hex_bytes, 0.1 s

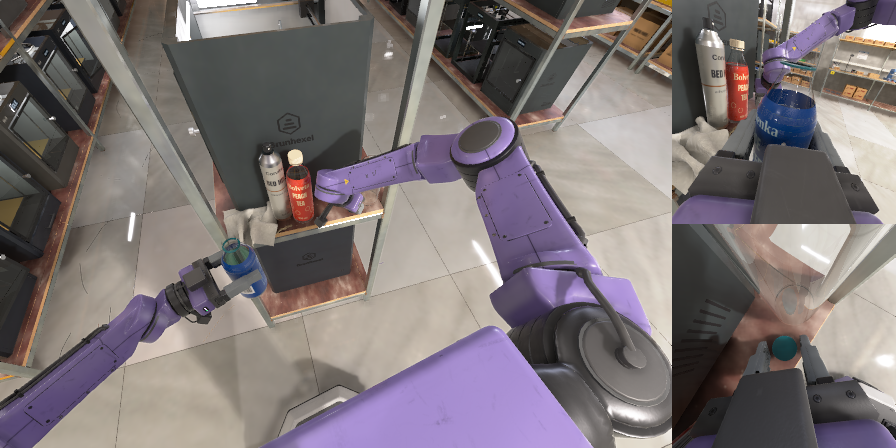R 48 681 553, 27 87 42, 85 0 -53, 44. L -189 552 294, 82 0 58, 58 0 -82, 69. Camera 698, 0 81 58, 100 0 0

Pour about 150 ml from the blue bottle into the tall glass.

80080080080080080087F800800800800800800577
